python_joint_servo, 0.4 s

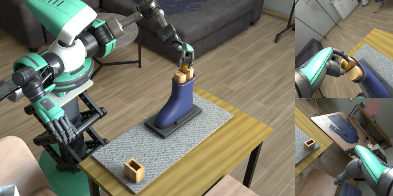R joints 116 88 -63 112 -89 94 -156, 443 -390 378, 0 0 -100, 100 0 0, 96, tips 15 -12 123, 21 106 124, 4 106 125, -13 107 122, -28 104 102. L joints 141 50 -111 99 82 -109 109, 534 297 316, -1 -2 -100, -34 -94 2, 7, tips 0 -31 124, 33 -62 126, 7 -44 69, -10 -41 62, -21 -41 56. Torso joints 175. Camera 1219 -923 1239, -46 63 -63, 80 59 0
right.servo_j([2.021, 1.532, -1.093, 1.957, -1.560, 1.640, -2.720])
right.gripper.move(0.096)
right.move_thumb(0.015, -0.012, 0.123)
right.move_index(0.021, 0.106, 0.124)
right.move_middle(0.004, 0.106, 0.125)
right.move_ring(-0.013, 0.107, 0.122)
right.move_little(-0.028, 0.104, 0.102)
left.servo_j([2.468, 0.865, -1.946, 1.735, 1.430, -1.908, 1.901])
left.gripper.move(0.007)
left.move_thumb(0.000, -0.031, 0.124)
left.move_index(0.033, -0.062, 0.126)
left.move_middle(0.007, -0.044, 0.069)
left.move_ring(-0.010, -0.041, 0.062)
left.move_little(-0.021, -0.041, 0.056)
torso.move(0.175)

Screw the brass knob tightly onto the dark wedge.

left.servo_j([2.468, 0.866, -1.946, 1.736, 1.429, -1.907, 1.901])
left.gripper.move(0.020)
left.move_thumb(0.011, -0.021, 0.124)
left.move_index(0.021, -0.071, 0.126)
left.move_middle(0.006, -0.045, 0.069)
